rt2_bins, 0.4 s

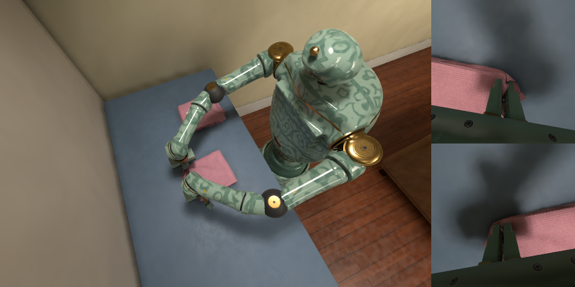R 614 -76 33, -4 0 -100, -100 -6 4, 5. L 600 90 31, -4 1 -100, 100 7 -4, 6. Base. Camera 600 319 971, -16 -43 -89, -92 38 -2

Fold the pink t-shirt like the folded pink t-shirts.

0 121 128 155 128 123 126 241 122 127 154 129 122 128 239 128 128 128
